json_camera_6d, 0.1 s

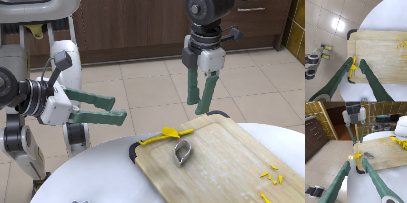R -85 19 754, 75 15 65, 49 53 -69, 40. L 108 5 847, -1 80 61, 40 56 -72, 24. Camera 1374, 1 -80 -61
{"right": {"position": [-0.085, 0.019, 0.754], "rotation": [0.444, -0.835, -0.325, 0.492, 0.530, -0.690], "gripper": 0.040}, "left": {"position": [0.108, 0.005, 0.847], "rotation": [0.914, -0.236, 0.329, 0.405, 0.559, -0.724], "gripper": 0.024}}

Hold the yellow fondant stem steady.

{"right": {"position": [-0.084, 0.019, 0.753], "rotation": [0.443, -0.835, -0.326, 0.495, 0.530, -0.688], "gripper": 0.040}, "left": {"position": [0.108, 0.005, 0.847], "rotation": [0.914, -0.237, 0.329, 0.405, 0.558, -0.724], "gripper": 0.024}}
